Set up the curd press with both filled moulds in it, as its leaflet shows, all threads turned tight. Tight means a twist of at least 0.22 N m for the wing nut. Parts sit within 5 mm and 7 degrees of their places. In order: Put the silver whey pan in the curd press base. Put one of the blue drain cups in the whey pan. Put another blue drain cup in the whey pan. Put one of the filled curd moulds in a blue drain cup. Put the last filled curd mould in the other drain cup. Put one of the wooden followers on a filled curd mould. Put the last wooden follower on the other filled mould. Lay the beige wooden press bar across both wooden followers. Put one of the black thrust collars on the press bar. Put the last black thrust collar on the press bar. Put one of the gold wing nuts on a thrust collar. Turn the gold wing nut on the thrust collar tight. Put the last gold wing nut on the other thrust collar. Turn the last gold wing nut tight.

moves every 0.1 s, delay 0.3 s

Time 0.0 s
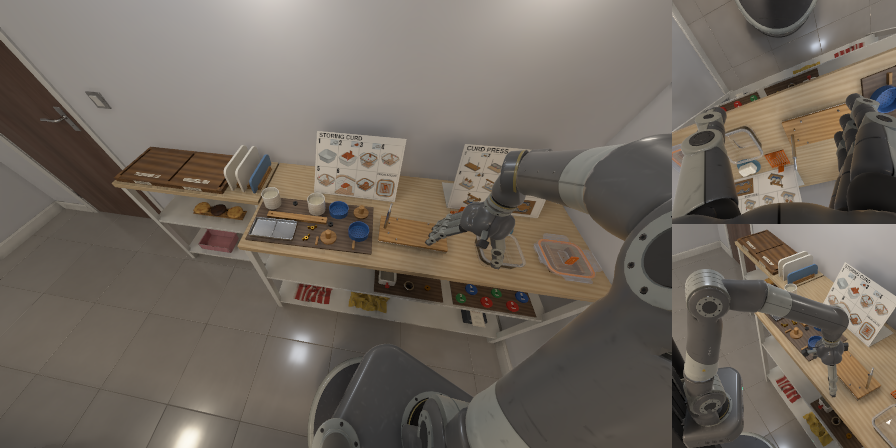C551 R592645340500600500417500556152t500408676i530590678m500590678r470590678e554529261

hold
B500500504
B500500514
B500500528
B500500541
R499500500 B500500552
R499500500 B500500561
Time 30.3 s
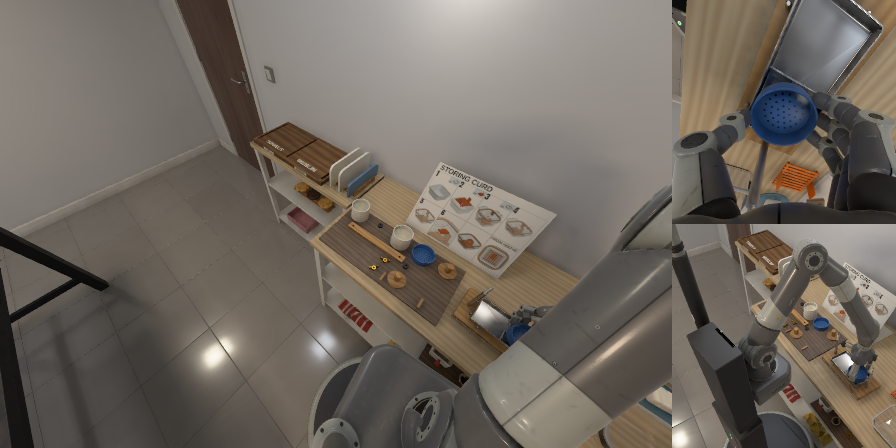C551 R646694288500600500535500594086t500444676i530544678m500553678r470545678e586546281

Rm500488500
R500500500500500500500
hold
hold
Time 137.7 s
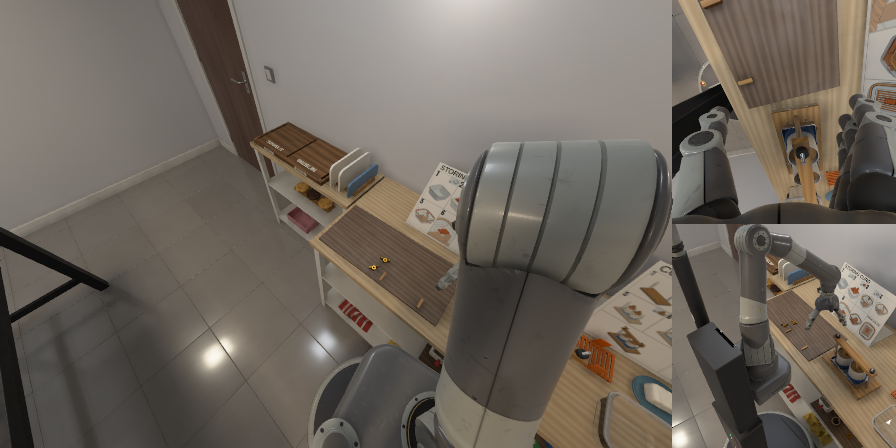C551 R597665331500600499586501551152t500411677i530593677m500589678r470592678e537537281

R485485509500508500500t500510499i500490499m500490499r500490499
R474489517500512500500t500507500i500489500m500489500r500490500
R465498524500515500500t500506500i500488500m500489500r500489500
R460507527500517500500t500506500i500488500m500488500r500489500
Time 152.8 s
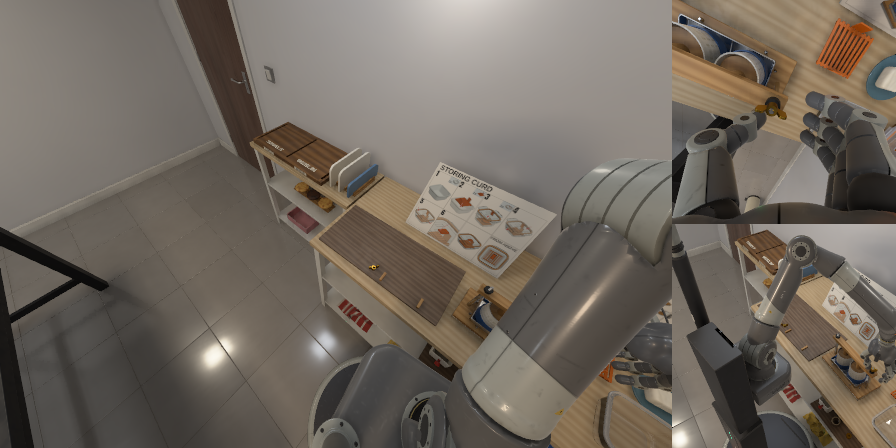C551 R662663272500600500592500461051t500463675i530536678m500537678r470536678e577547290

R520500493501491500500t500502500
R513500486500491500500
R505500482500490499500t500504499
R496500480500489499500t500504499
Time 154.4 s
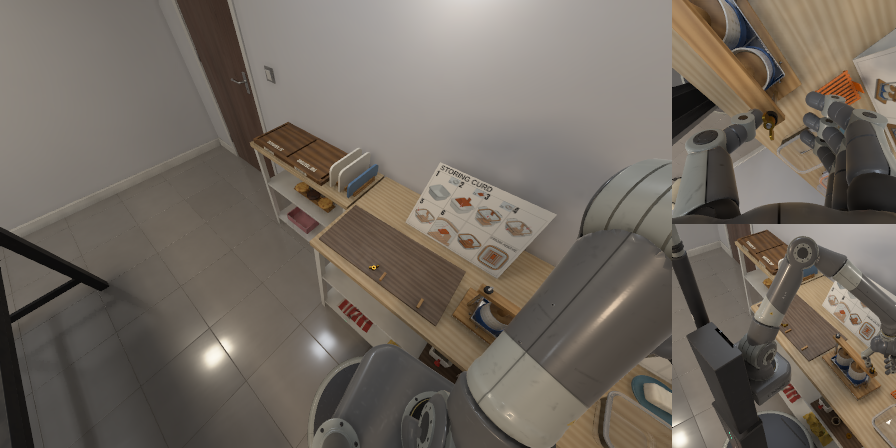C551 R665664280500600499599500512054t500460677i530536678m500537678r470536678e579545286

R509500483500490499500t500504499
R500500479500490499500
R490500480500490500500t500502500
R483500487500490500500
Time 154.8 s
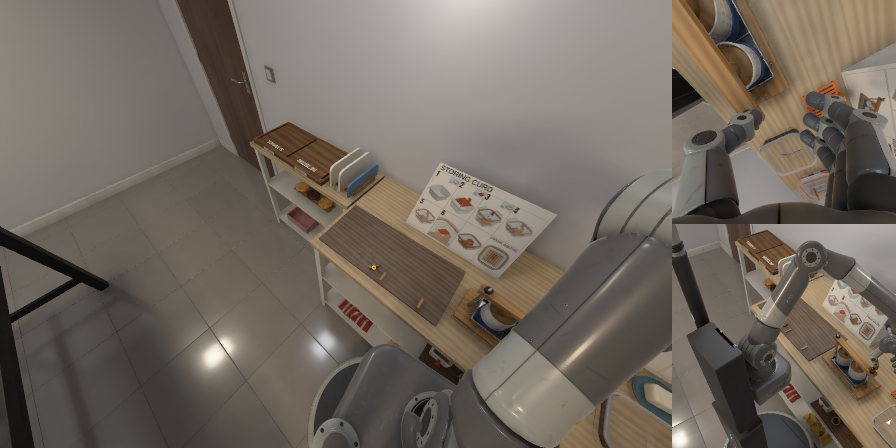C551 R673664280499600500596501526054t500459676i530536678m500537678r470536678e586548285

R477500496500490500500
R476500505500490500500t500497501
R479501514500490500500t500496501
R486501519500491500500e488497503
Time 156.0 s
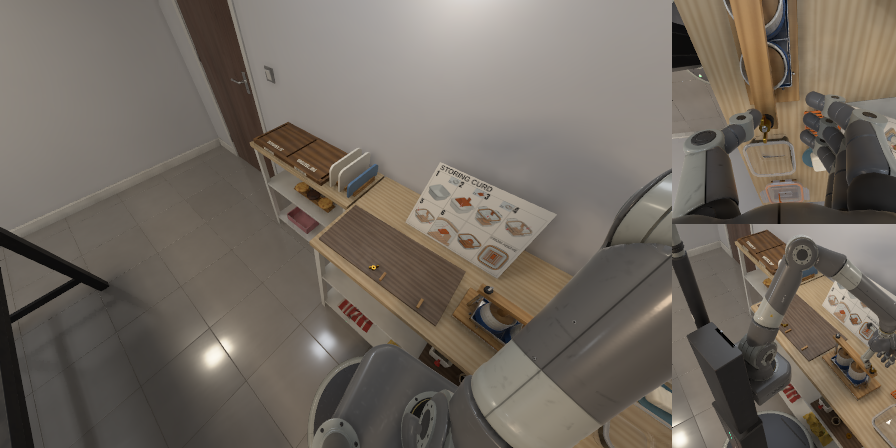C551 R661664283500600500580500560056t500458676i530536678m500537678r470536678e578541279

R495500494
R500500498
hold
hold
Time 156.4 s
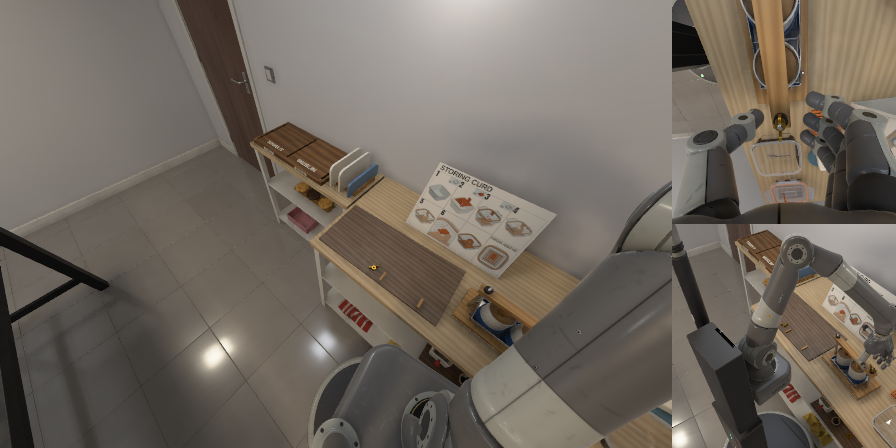C551 R657664278500600500580500560053t500460676i530536678m500537678r470536678e576538276

hold
R500500500500498500500t500505499i500496500m500496500r500496500
R500500500500497500500t500506499i500495500m500495500
R499500499500497500500i500495500r500495500
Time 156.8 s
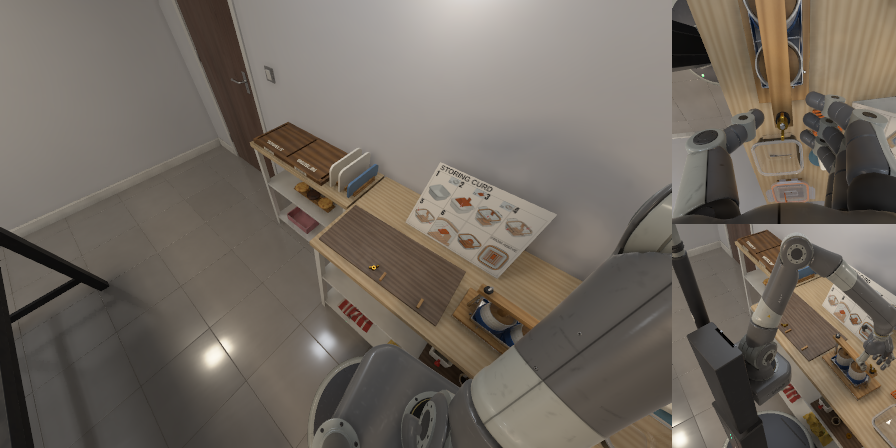C551 R657664278500600500580500560053t500460676i530536678m500537678r470536678e576538275

R499500500500497500500t500505500i500495500m500495500r500496500
R500500500500498500500t500504500i500495500m500496500r500496500
Rt500504500i500495500m500496500r500496500
Rt500504500i500495500m500496500r500496500
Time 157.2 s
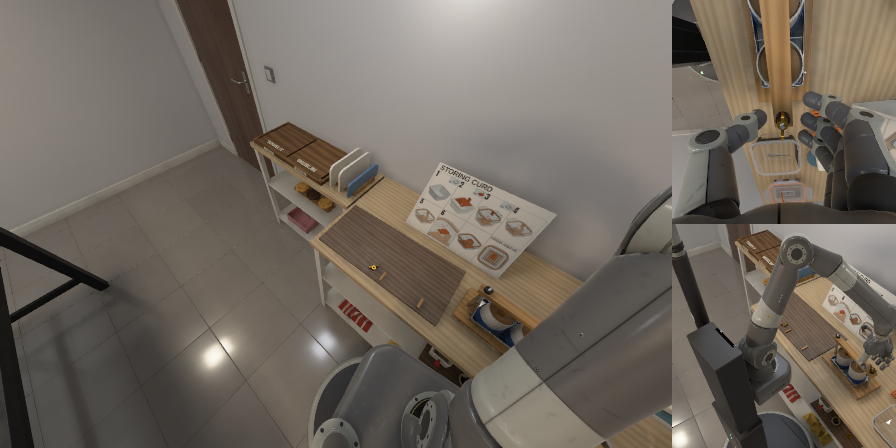C551 R657664277500600500578500563045t500465676i530532678m500533678r470532678e576538275

Rt500504500i500495500m500496500r500496500
R500500501500502500500t500504500i500495500m500496500r500496500
R500500501500505500500t500504500i500495500m500496500r500496500
R501499501500509500500t500504500i500495500m500496500r500496500
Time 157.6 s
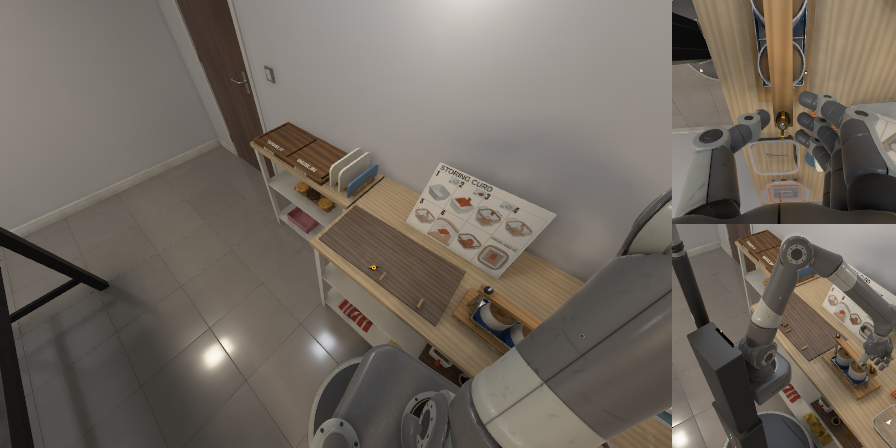C551 R657664277500600500577500564035t500470675i530526678m500528678r470528678e576538274

R502499500500512500500t500504500i500495500m500496500r500496500
R502500500500515500500t500504500i500495500m500496500r500496500
R502501501500517500500t500504500i500495500m500496500r500496500
R502500501500518500500t500504500i500495500m500496500r500496500
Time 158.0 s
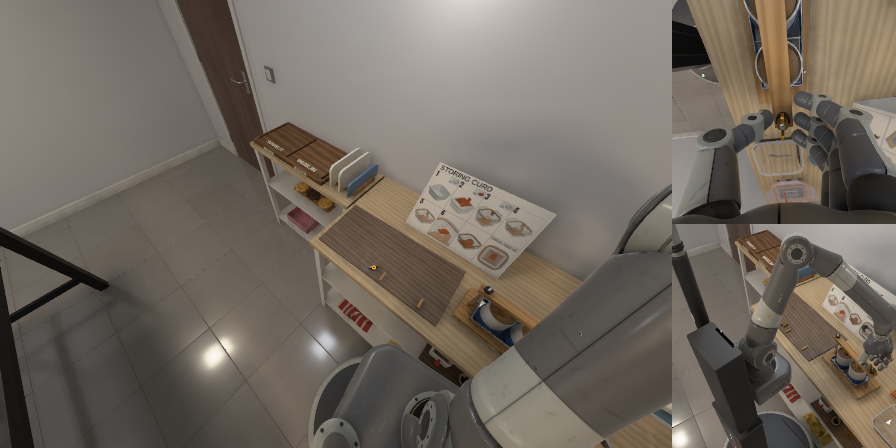C551 R657664278500600500582500558026t500474675i530520678m500523678r470523678e575538275

R502500501500517500500t500504500i500495500m500496500r500496500
R502500500500517500500t500499500i500495500m500496500r500496500e499505511
R502500501500518500500t500499500i500495500m500496500r500501500
R502500501500518500500i500495500m500496500r500501500
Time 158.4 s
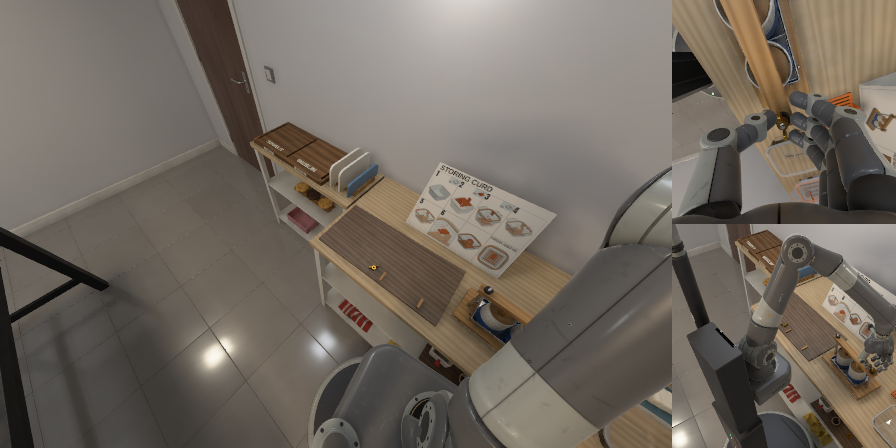C551 R658664278500600500595500533016t500479676i530514678m500518678r470518678e576540279

R502500500500518500500m500496500
R502500500500518500500m500496500
R503500500500518500500m500496500
R503500499500517500500m500495500
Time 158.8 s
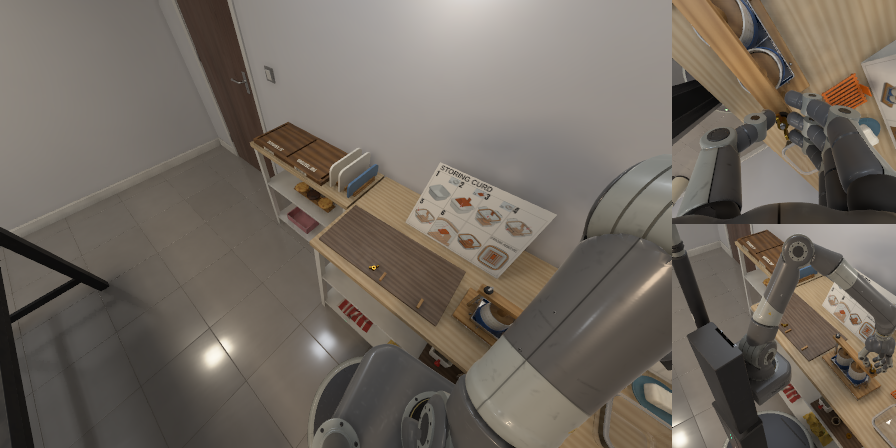C551 R659664278500600500600500506013t500477676i530508678m500513678r470520679e575543284

R502500499500517500500t500505498i500498499m500499499r500496499
R502500499500518500500t500515494i500493497m500495497r500491497
R502500499500518500500t500524490i500488495m500491496r500486495
R503500499500517500500t500525489i500489495m500491496r500484494e499508511
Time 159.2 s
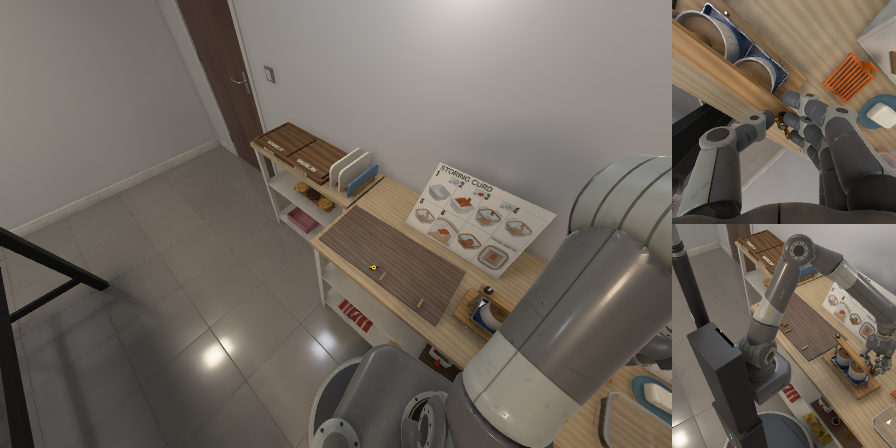C551 R660664278500600500598500482010t500476676i530507678m500509678r470520679e575544286

R503500499500516500500i500492496m500491496r500485494
R502499498500513500500t500520491m500489495r500486495
R502499498500511500500
R502499498500508500500i500499500
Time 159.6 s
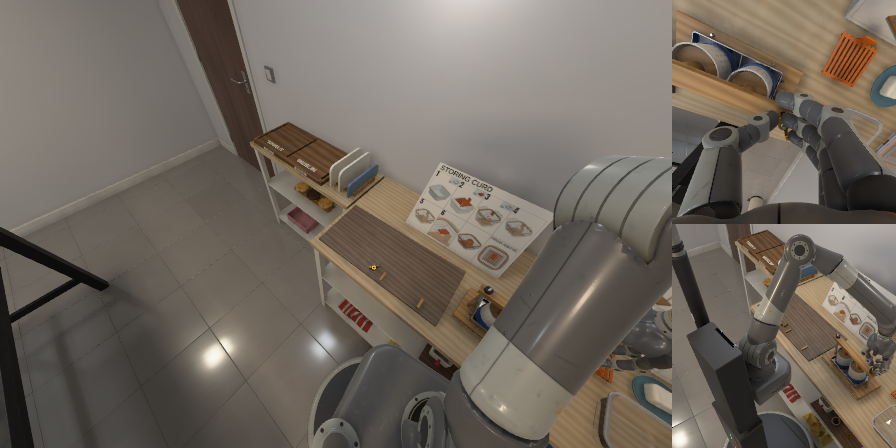C551 R661664278500600500589500454000t500483674i530495673m500506676r470517678e575548292

R501499498500505500500m500488495
Rt500520491
hold
R501499499500501500500
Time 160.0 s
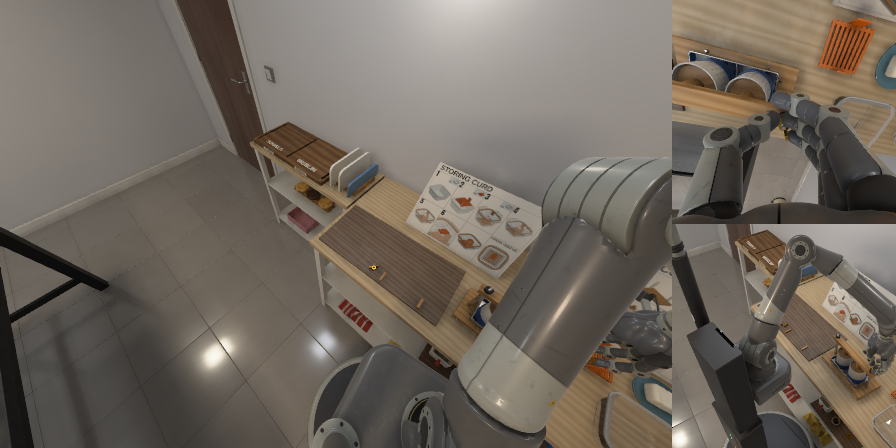C551 R661664277500600500582500443000t500483674i530493672m500506676r470516678e575549293

hold
Rt500515493m500491496r500490496
Rt500505498m500497499r500496499
Rt500499500i500501500m500501500r500501500
Rt500498500i500503500m500502500r500502500
Rt500498500i500504501m500504500r500503500
R500500499t500498500i500504501m500504500r500503500
Rt500498499i500503500r500502500
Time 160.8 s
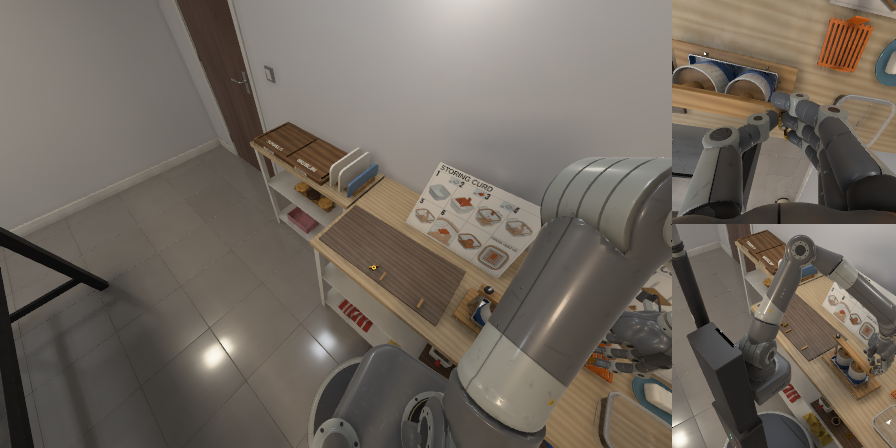C551 R661664277500600500581500441002t500481675i530493672m500506676r470517678e575549293

Rr500499500
hold
Ri500505501m500503500
Rt500501501i500517504m500507501
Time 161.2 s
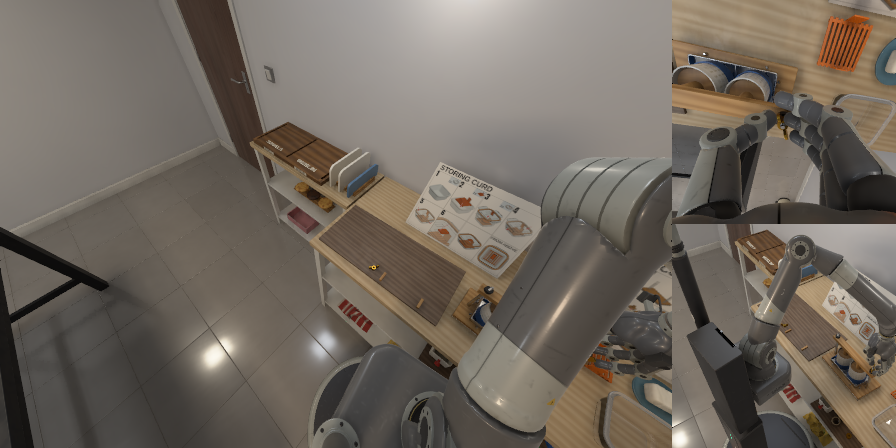C551 R661664277500600500581500441009t500478675i530497673m500510676r470520678e575549293

Rt500502501i500518505m500507501r500501500
Rt500501501i500515504m500505501
Ri500508502m500503501
hold
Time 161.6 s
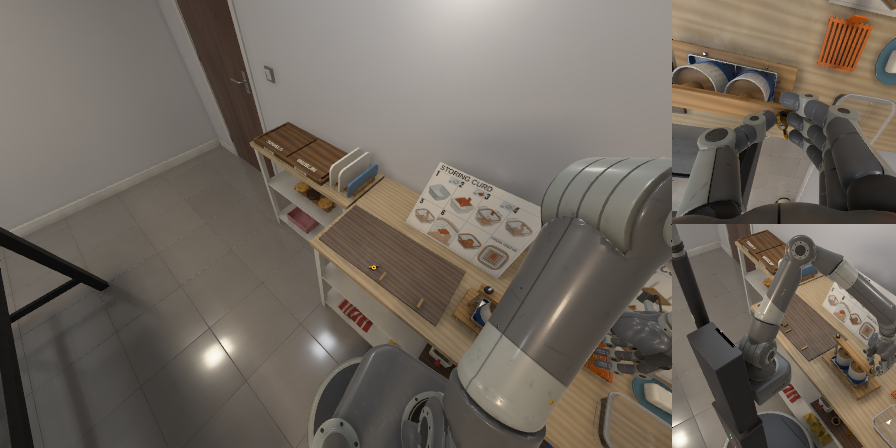C551 R661664277500600500581500441014t500478675i530507675m500515677r470519678e575549293

R500499500t500495500i500507500m500506500r500505500
R500495500500498500500t500487500i500515500m500514500r500513500
R499489501500495500500t500482500i500519500m500518500r500517500
R496484502500491500500
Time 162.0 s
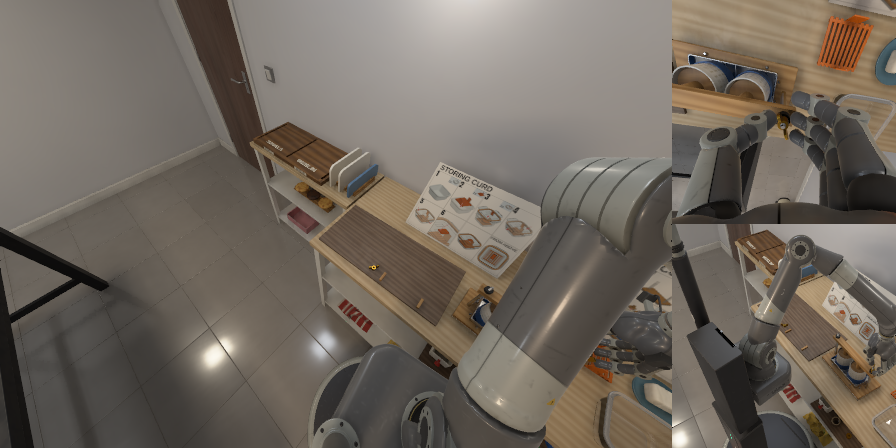C551 R661664277500600500581500441018t500478675i530518677m500519678r470520678e575549293

R493482504500488500500t500492500
R488481508500485500500r500503500
R483481511500483500500
R480483512500482500500
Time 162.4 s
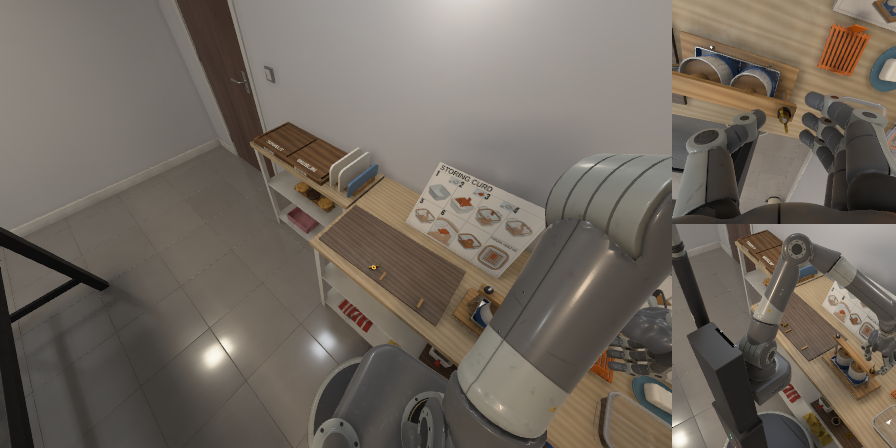C551 R660658278500600500586500449051t500462675i530537678m500536678r470536678e573546291

R478485513500481501500e480486483
R478488513500481501500
R477490515500482501500
R477491515500482501500
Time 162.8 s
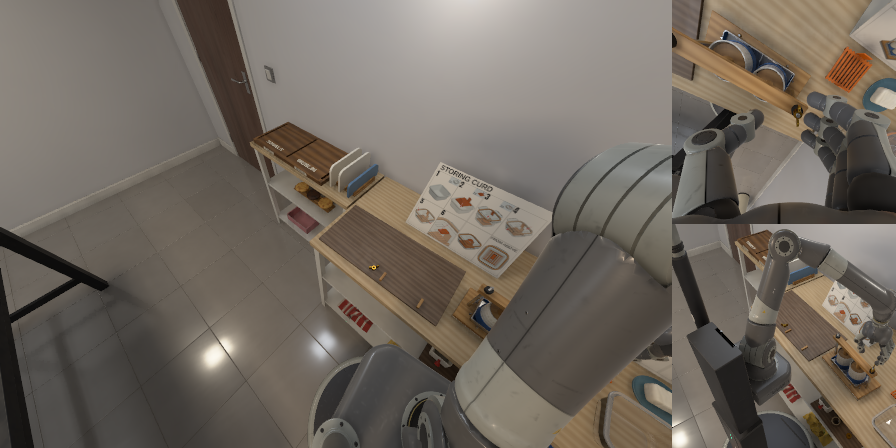C551 R653650283501600500597499474054t500460675i530538678m500538678r470538678e564539283

R476491514499482500500
R476493515499482500500
R475494515500482501500
R476495515500482501500
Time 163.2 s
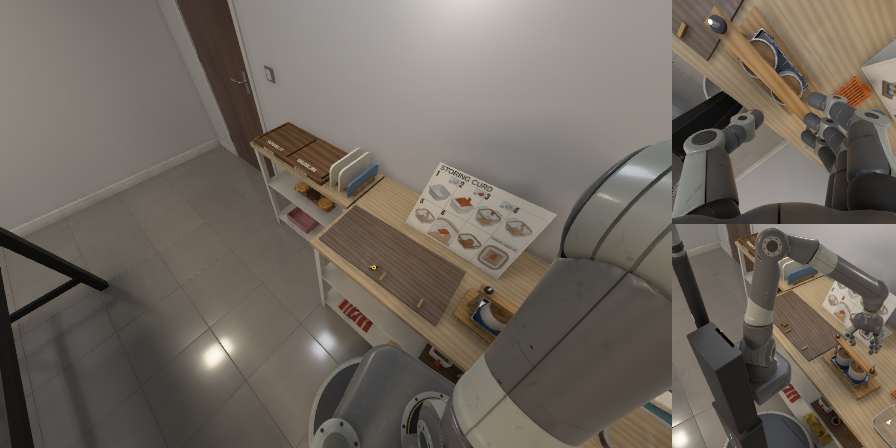C551 R642646289500600500600500502054t500460675i530538678m500538678r470538678e556533273

R476495515500482501500
R475496515500482501500
R475497515500481500500
R475497515500481500500
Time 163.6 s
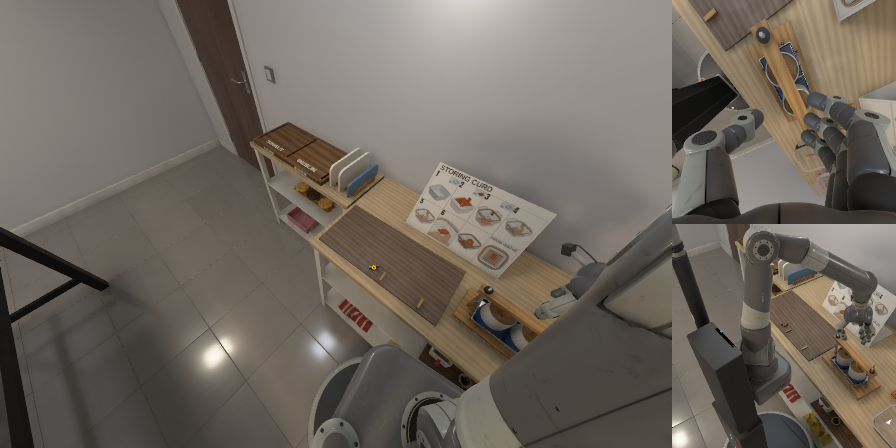C551 R632643296500600500595500530054t500460675i530538678m500538678r470538678e551529262

R475497515500482501500
R475499515500482501500
R475500516500482500500
R475499515500482500500
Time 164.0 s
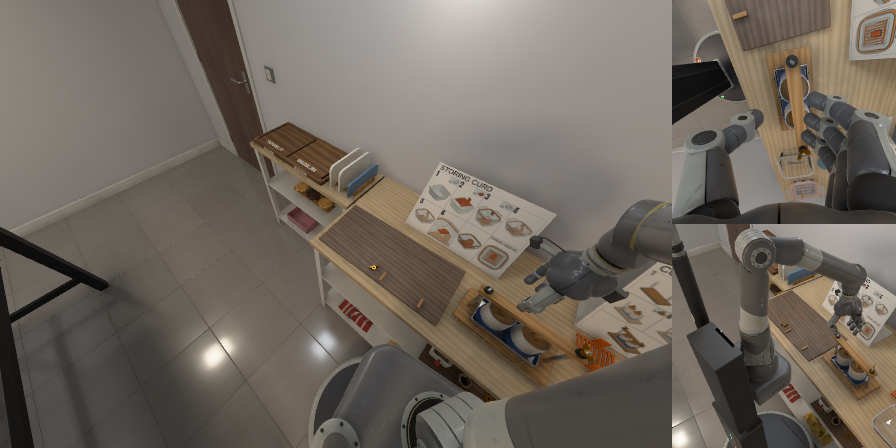C551 R621642303501600500583499556054t500460675i530538678m500538678r470538678e552526249

R475499515500482501500
R475501515500482501500
R475502515500482500500
R475502515500482500500
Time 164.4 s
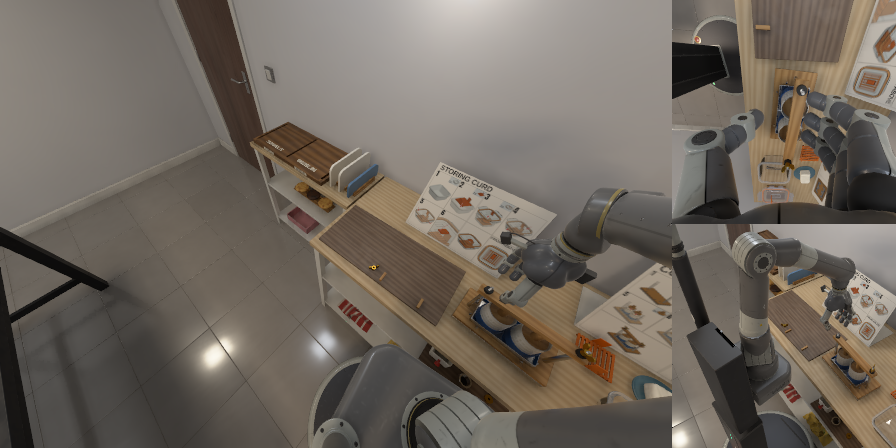C551 R610641309501600500564500577054t500460675i530538678m500538678r470538678e553526243

R475502515500482501500
R476503516500482501500
R475503516500481500500
R476504515500482500500
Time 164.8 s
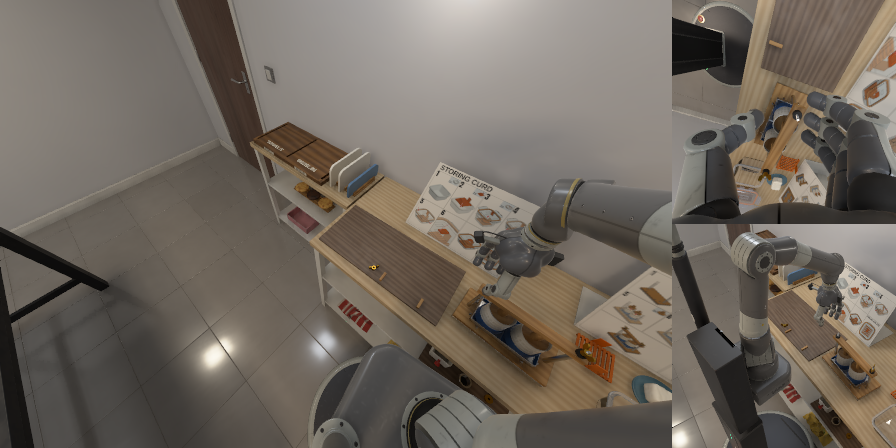C551 R599642316501600500540500592054t500460675i530538678m500538678r470538678e553526243

R475504514501482501500
R476505515501482501500
R476506514500482500500
R476506515500482500500
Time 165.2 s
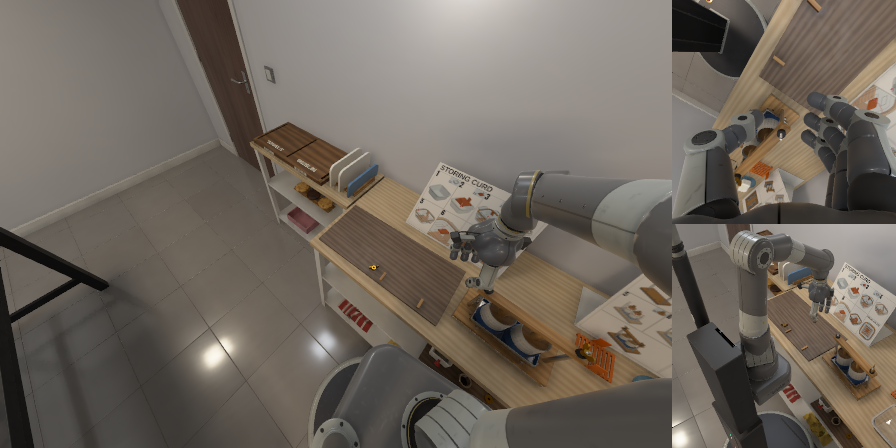C551 R588644323500600500512500599054t500460675i530538678m500538678r470538678e550526246

R476507515500482500500e487502513
R476508514500482501500e485502514
R476508514501481501500e487503514
R477509515501482500500
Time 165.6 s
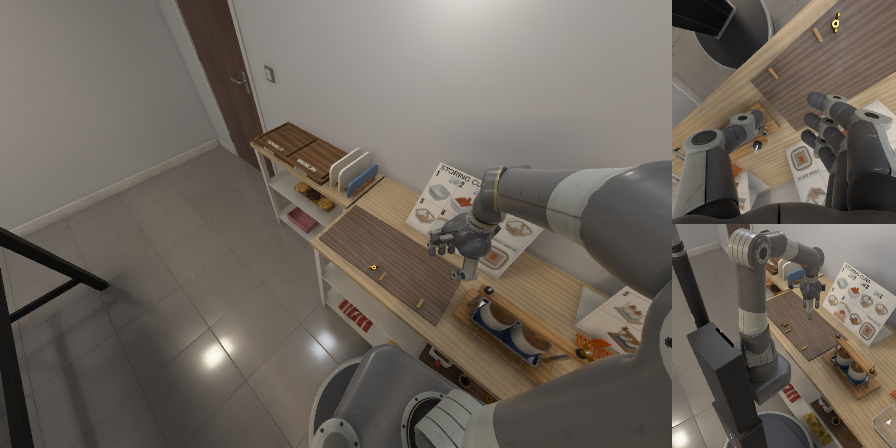C551 R577647330500600500484500599054t500460675i530538678m500538678r470538678e547526250

R478510514500482500500
R477511514500482500500
R477512514501482501500
R478513513501482501500
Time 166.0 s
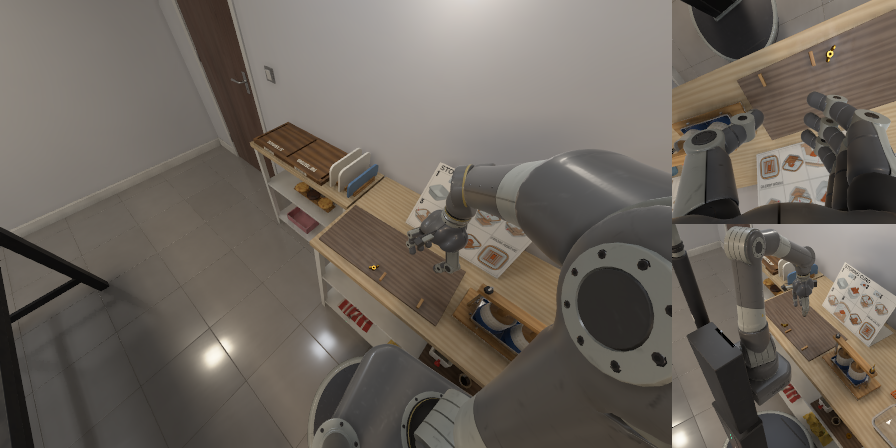C551 R566651337500600500457500590054t500460675i530538678m500538678r470538678e540528257

R479514513500482500500
R479515513500481500500
R480516512501481500500
R481517511501482501500
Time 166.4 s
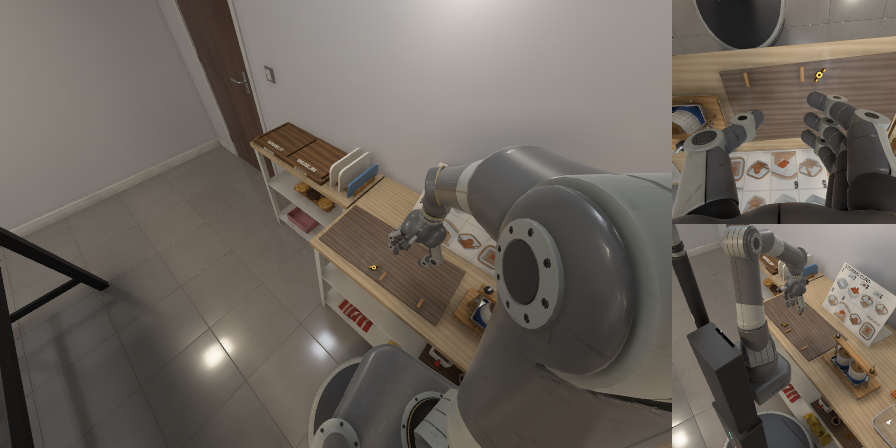C551 R556656343500600500433500574054t500460675i530538678m500538678r470538678e535530264

R482519511500482501500
R483521511500482500500
R483522510501482500500
R485522509501482501500e492510516
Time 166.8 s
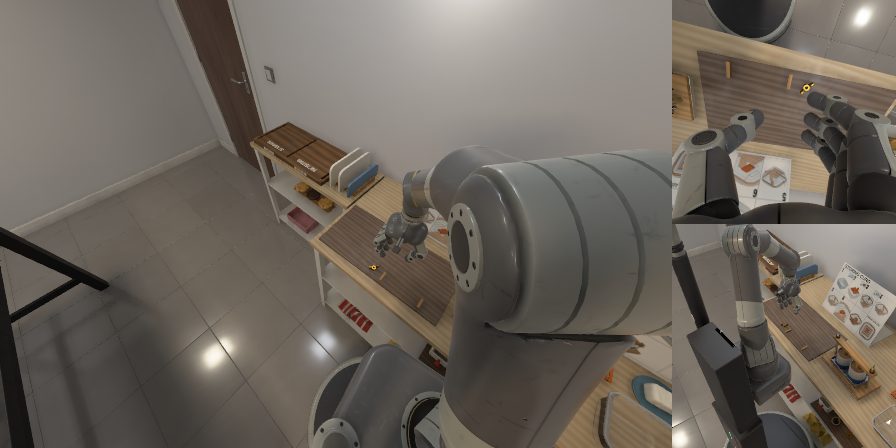C551 R547664348500600499415500552054t500460675i530538678m500538678r470538678e531533272

R488523508501482501500
R489525507501482500500
R491526505500482500500
R493526503500482500500
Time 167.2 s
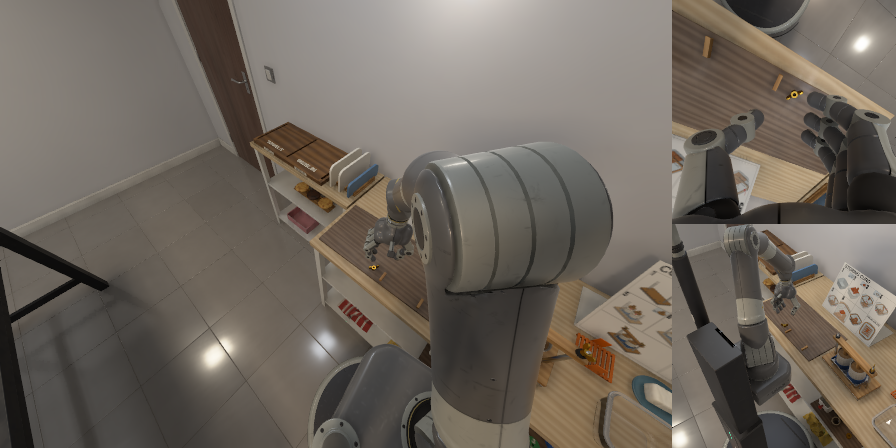C551 R541674353500600500404500526054t500460675i530538678m500538678r470538678e527538280

R495525503501484501500
R497521502501487501500
R499517501501489500500
R500512500501492500500
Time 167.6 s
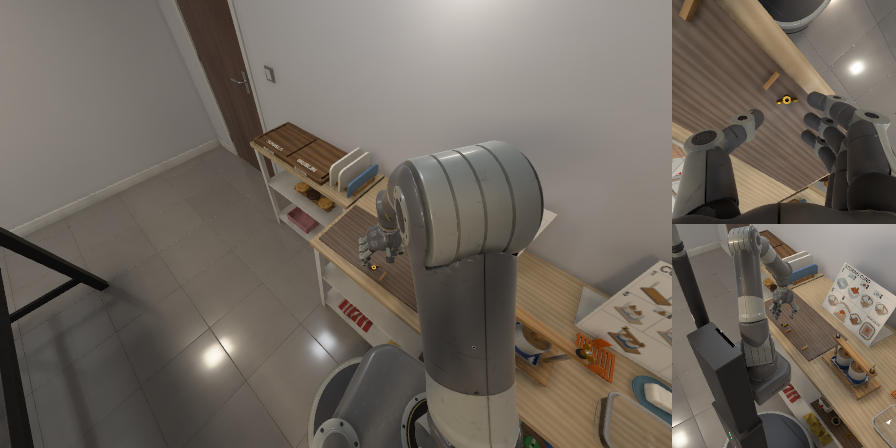C551 R537685355500600499400500499054t500460675i530538678m500538678r470538678e526543288

R500507500500495500500
R500503500
hold
R500500499
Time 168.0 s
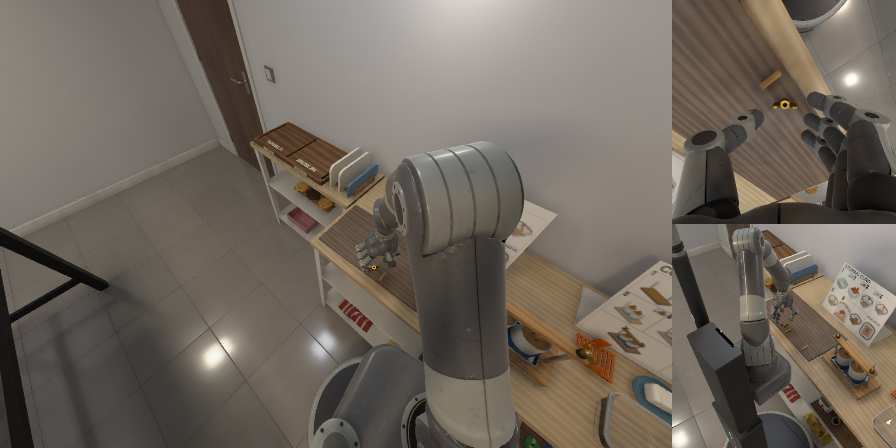C551 R536692355500600500401500484054t500460675i530538678m500538678r470538678e527546293

hold
hold
hold
hold
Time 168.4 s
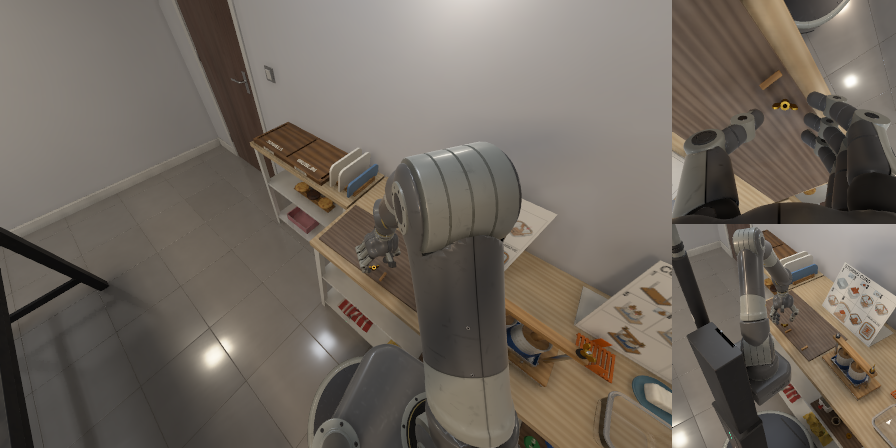C551 R536693355500600500401500483054t500460675i530538678m500538678r470538678e527547294

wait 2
R500506500
R500513500e497507509
R500518500e497509511
R500518500e499510511
R500515500e500508509
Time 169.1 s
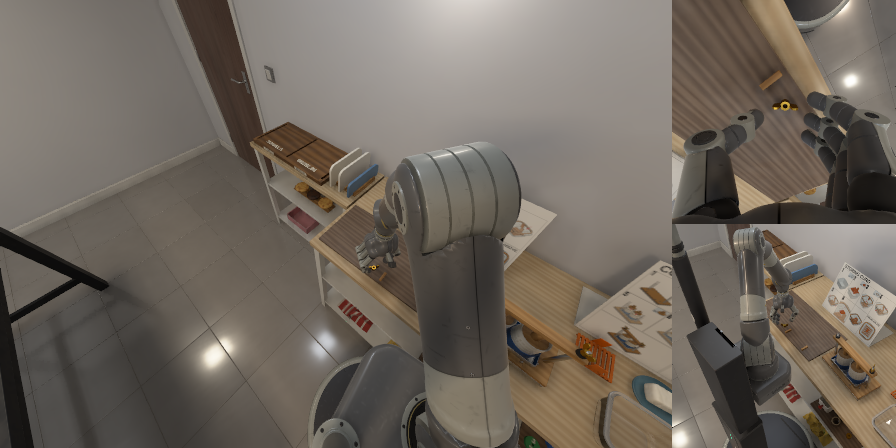C551 R536694355500600500401500483054t500460675i530538678m500538678r470538678e527547295

R501510500e500505507
R501505500e500503503
Re501501500
hold
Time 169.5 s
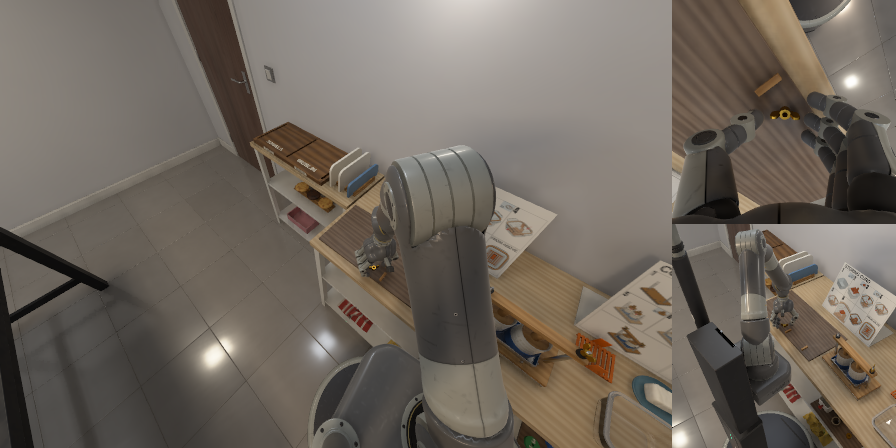C551 R536701355500600500401500483054t500460675i530538678m500538678r470538678e526551299

hold
Rt500503500i500497500m500496500r500496500
Rt500511500i500489500m500488500r500488500
Rt500511500m500488500r500488500
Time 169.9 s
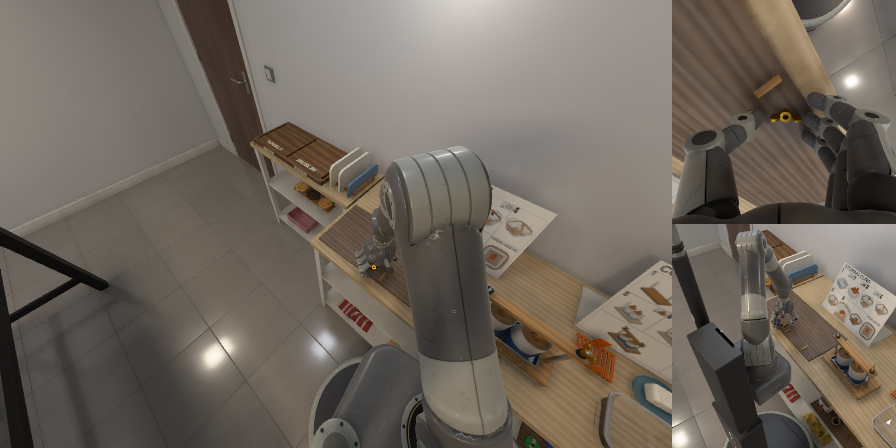C551 R536703355500600500401500483054t500460675i530538678m500538678r470538678e526552300

Rt500507501i500494501m500499500r500499500
Rt500501499i500502500m500500499r500502499
Rt500503498i500502499m500497498r500501499
Rt500504498i500501499m500494498r500498499
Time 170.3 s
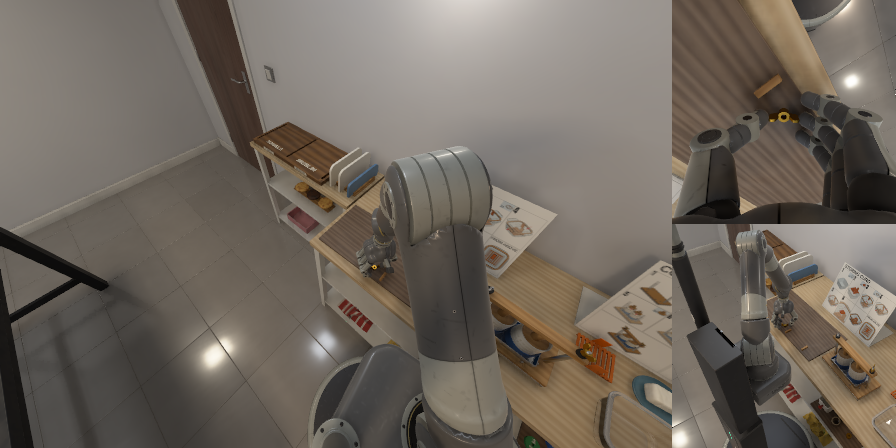C551 R536703355500600500401500483040t500467676i530529678m500531679r470528678e526552300

Rm500495499
Rt500506499i500498500m500494499r500497500
R500500500
Rr500498500
R500499500i500498500m500492499r500498500
R501493499500501500500
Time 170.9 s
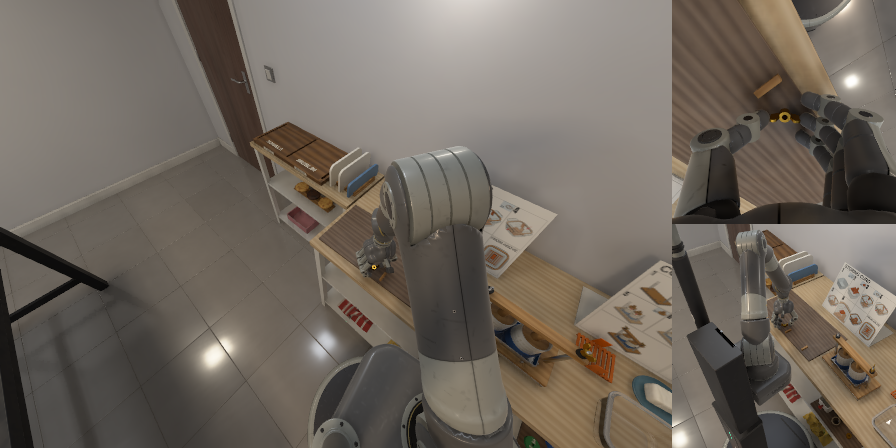C551 R536703355500600500401500483040t500469675i530529677m500532678r470528677e526552300

R504485498500504500500
R511477495500507500500t500506499m500491498r500499500
R518471491500510500500
R526467487500513500500e508480476
R532466485500515500500e509480474
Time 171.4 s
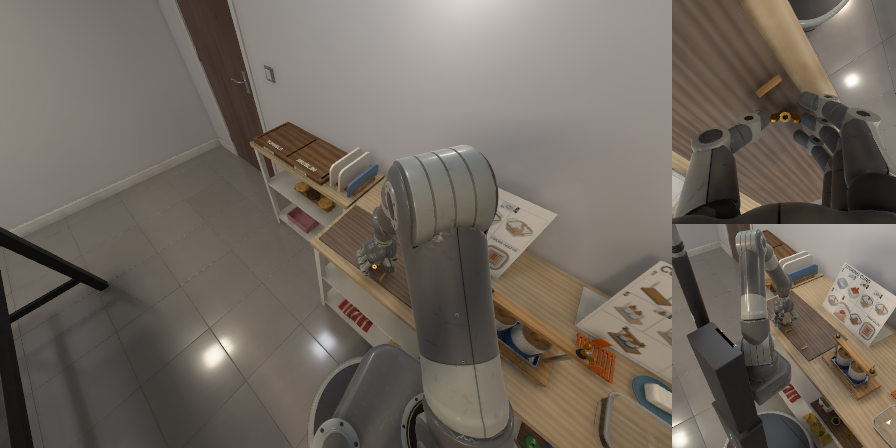C551 R537699355500600500401500486040t500469675i530527677m500532678r470525677e527550298

R535466484499516500500e512481474
R537467483499516500500e514483474
R538468483499516500500e514484475
R538470482499516500500e513486476
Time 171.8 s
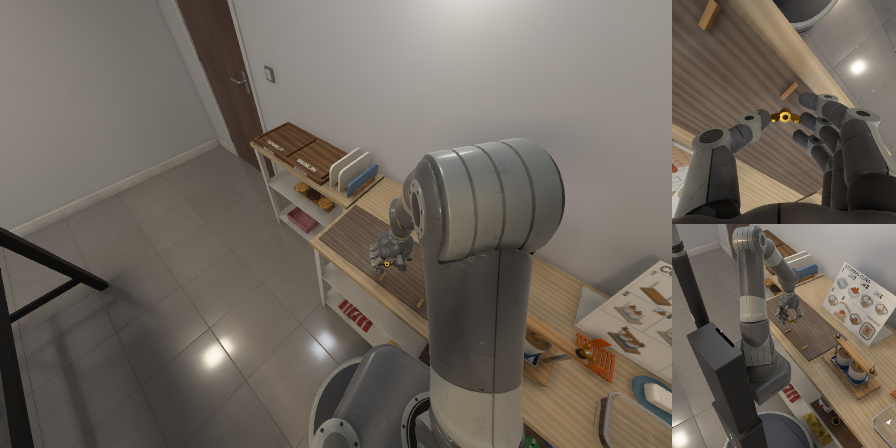C551 R548686350500600501400500504039t500469675i530527677m500532678r470525677e531541287

R539471482499516499500
R540471481499516499500
R541472481499516500500
R542473481499517500500
